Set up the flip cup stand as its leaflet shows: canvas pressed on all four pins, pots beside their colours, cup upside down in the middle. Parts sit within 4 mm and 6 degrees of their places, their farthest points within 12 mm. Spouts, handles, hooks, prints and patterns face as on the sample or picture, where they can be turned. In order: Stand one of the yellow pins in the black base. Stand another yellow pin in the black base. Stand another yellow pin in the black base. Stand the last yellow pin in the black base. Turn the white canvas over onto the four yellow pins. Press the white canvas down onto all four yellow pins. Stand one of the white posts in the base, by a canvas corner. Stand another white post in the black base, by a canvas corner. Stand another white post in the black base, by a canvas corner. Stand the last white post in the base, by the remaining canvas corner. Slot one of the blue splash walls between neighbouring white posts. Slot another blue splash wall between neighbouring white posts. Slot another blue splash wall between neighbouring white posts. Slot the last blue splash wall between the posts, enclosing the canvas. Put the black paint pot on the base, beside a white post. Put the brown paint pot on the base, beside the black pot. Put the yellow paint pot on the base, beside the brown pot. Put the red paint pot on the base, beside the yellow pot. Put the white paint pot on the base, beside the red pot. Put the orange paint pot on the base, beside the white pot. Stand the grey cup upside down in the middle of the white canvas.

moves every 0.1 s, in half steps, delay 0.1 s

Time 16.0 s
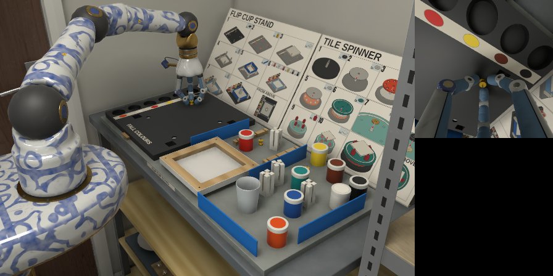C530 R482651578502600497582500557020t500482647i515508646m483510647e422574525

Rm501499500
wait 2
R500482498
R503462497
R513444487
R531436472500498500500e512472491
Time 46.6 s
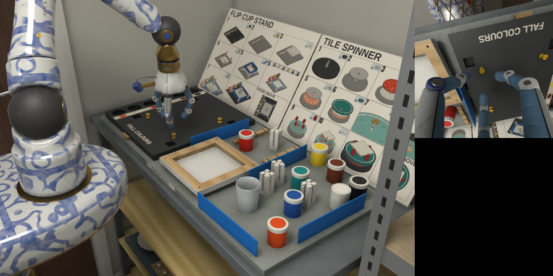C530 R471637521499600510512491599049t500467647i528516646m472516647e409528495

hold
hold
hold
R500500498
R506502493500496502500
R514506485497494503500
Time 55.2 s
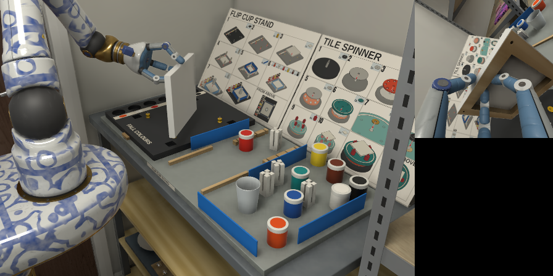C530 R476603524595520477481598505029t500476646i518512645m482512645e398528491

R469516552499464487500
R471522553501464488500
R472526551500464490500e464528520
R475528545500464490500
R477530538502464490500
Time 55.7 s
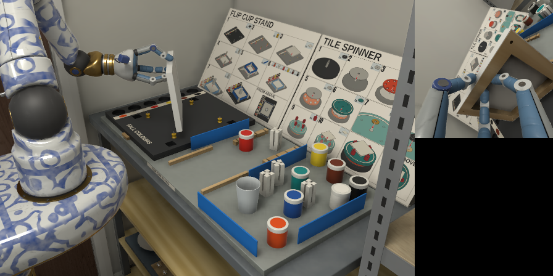C530 R468608540599508510492600499029t500476646i518512645m482512645e389533496

R483528529502468490500
R487526522502472492500
R491522512504480493500
R495516505504490493500
R498510501501494496500
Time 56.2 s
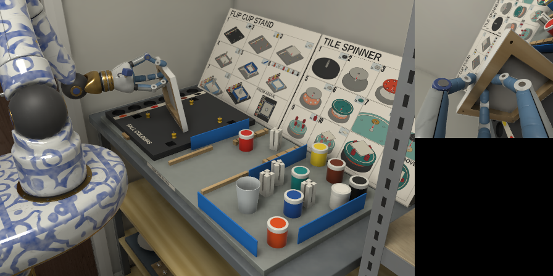C530 R463615549593499537501600501029t500476646i518512645m482511645e382542502

Rt500506498
hold
R500502500
R500502500500502500500
R502504500501502496500
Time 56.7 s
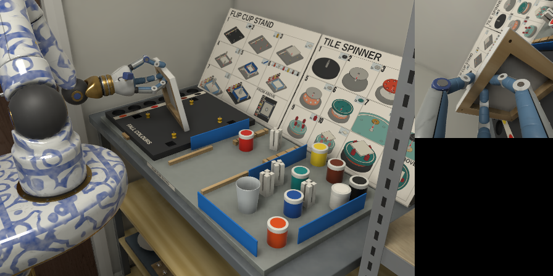C530 R462617549592496540503600502027t500474647i516510644m484510645e381544503

R502506500501500494500
R502508500501500496500
R502508499
R502506499500502500500i499499500
Rt500509497i498498499m502498499
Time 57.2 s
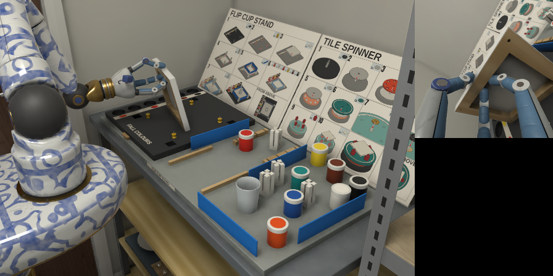C530 R462618549591492540507600503025t500473647i515509644m486509644e380547505

Rt500510497i497498499m503498499
Rt500511496i497498498m504497498
R500500500500500500500i497498498m504497498
Rt500511496
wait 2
R500500500500500500500
hold
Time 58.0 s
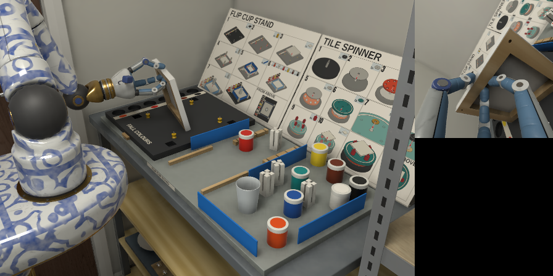C530 R462618549591492540508600504022t500475647i514509643m487509643e380548506

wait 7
Rt500508497i499498499m501497499
Rt500499499i508503502m492502502
Rt500488500i518509503m481509503
Rt500484500i522511503m477511503
Rt500484500m481510502
Rt500492500m490506500
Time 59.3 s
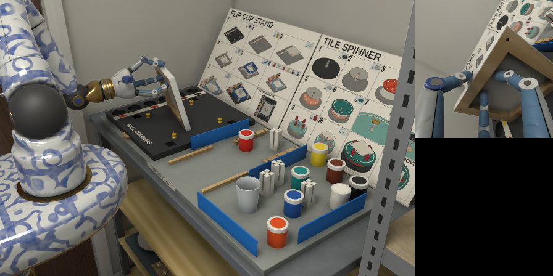C530 R462618549591492540508600503055t500463647i530518646m470517647e380548506

hold
hold
hold
R502498499500502502500
R502494499498502508500
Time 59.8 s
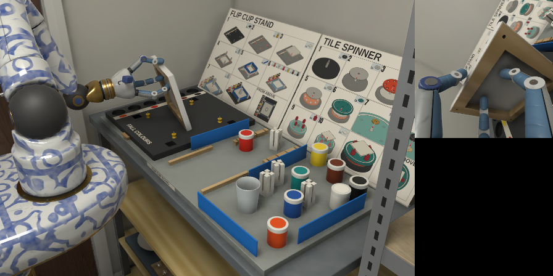C530 R462618549591492540507600503068t500458646i536521646m464521646e380548506

R502488499494500517500
R500486498492500519500
hold
hold
hold
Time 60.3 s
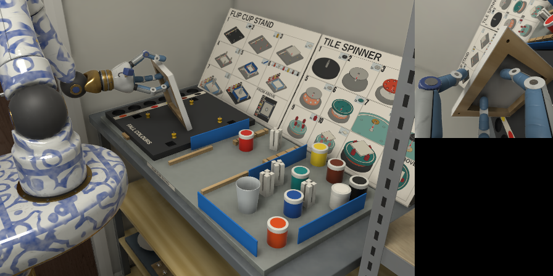C530 R462616549592503539497600499068t500458646i536521646m464521646e384539500

hold
R501498502496500509500
R503496507492502519500
R505494505488504524500
R503496507483504529500
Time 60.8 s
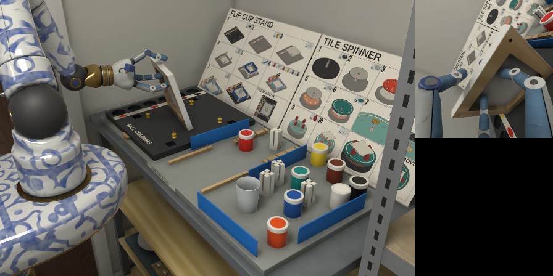C530 R463615550592513538488599495068t500458646i536521646m464521646e387535497

R504498509483504531500
R504500509484504531500
R504500509484504531500
R504500509483504531500m500499501
R504500509483504531500
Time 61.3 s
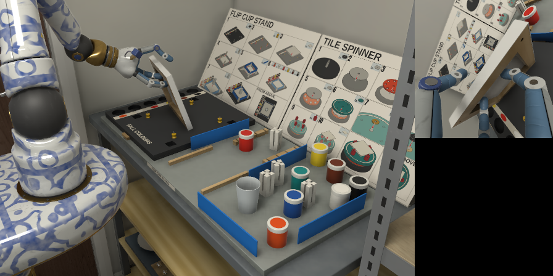C530 R464616552585544529460590480068t500458646i536521646m464521646e397524486

R504500509484504531500
R506498510484504531500
R508498510483504531500
R510500511483504531500
R510500511484504531500
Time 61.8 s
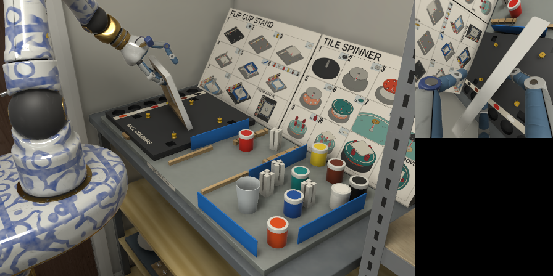C530 R465616554569570516436570470068t500458646i536521646m464521647e406521482

R508500510485504529500m500500499
R509502506483504529500
R507504506483504531500
R507506504484504531500
R505508503484504531500
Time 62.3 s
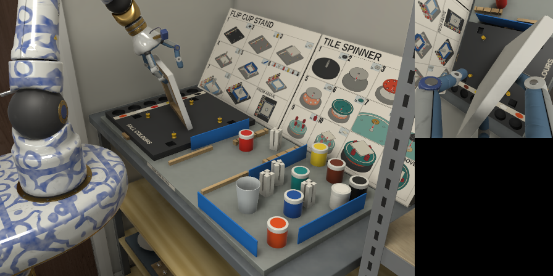C530 R467618555547588501418544464068t500458646i536521646m464521646e416523486

R505508503483504531500
R506508501483504531500
R504506501485504529500
R498496500492502519500e515514516
R496484499
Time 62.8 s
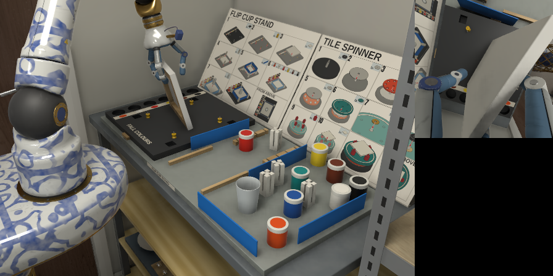C530 R467620555521597486408514462068t500458646i536521646m464521646e426529493

R493470496
R493464496
R497468497
R497478497
R498488500
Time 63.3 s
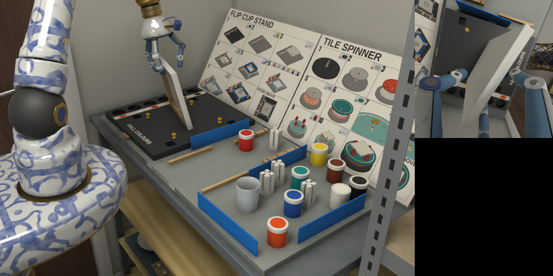C530 R466612555520597486408513462068t500458646i536521646m464521646e425527491

hold
hold
hold
R499500498501500496500t500505500i495497500m505498500
R495500497504500493500t500511500i491494500m509495500
R493500496505500489500t500512500i490494500m510494500
